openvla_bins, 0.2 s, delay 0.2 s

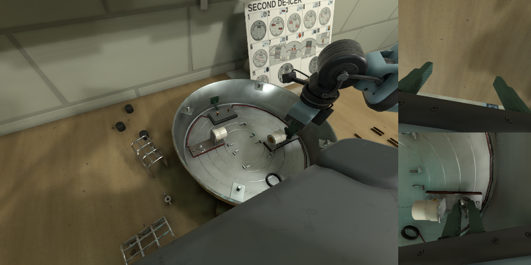R 267 -1 475, 0 61 79, 76 -51 40, 14. L -465 209 171, 1 62 79, 90 -35 26, 110. Base. Head -26 52. Camera 413, 0 -62 -78

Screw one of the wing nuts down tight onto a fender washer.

128 127 128 128 128 128 1 128 128 128 128 128 128 255 128 128 128 128 128
